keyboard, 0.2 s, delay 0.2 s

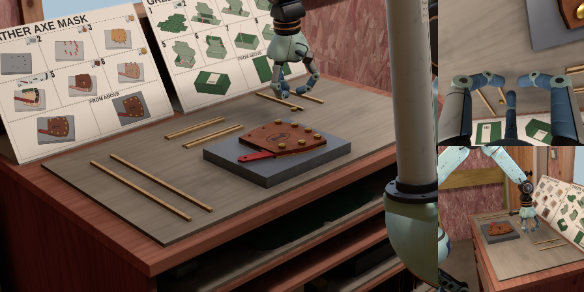R 138 564 1569, 5 100 6, -99 4 12, 24, tips 0 -20 132, 17 10 132, -17 10 132. Base. Camera 630, -2 40 92, 100 4 0

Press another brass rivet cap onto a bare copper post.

> d6 f8 w21 i1 e1 x1
